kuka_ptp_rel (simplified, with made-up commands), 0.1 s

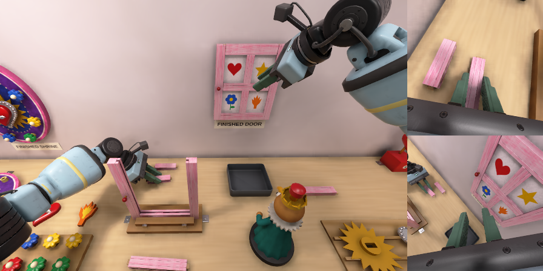R joints 104 32 -45 92 -112 87 -17, 632 -151 1186, 58 40 -71, 79 -49 36, 25. L joints 85 28 -68 49 106 -65 103, 640 175 801, 8 -64 -76, -99 -12 -1, 23. Torso joints 433. Base. Camera 186 -1 1357, 79 -1 -61, -1 -100 0

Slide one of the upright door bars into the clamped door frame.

L: PTP_REL {A1 0.49, A2 0.74, A3 0.04, A4 1.58, A5 -0.21, A6 -0.32, A7 1.30}
L: GRIP(0.0)
